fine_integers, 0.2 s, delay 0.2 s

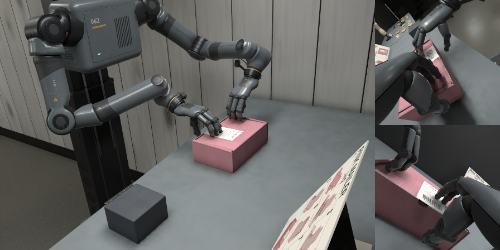R 487 53 72, 47 2 -88, 89 0 47, 74, tips 17 1 124, 28 92 125, 6 92 125, -17 92 121. L 509 211 94, -9 -3 -100, -3 100 -3, 47, tips 17 -15 124, 26 -78 125, 6 -78 125, -15 -79 121. Base. Camera 1158 -808 627, -60 68 -43, 77 63 -8
48716,5339,7228,19510,19672,5052,7433,1670,132,12385,2771,9211,12472,560,9221,12504,-1664,9211,12115,50855,21058,9383,451,-30540,473,4690,1703,-1489,12382,2641,-7838,12471,560,-7822,12452,-1542,-7871,12131,0,0,0

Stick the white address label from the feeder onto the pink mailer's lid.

49072,6532,7100,19906,20221,4353,9002,1656,-762,12342,2856,10081,12480,560,10380,12400,-1746,10070,12124,50904,21226,8372,531,-30385,160,4883,1728,-1484,12329,2638,-7845,12469,560,-8212,12735,-1544,-7887,12134,-1,-2,2
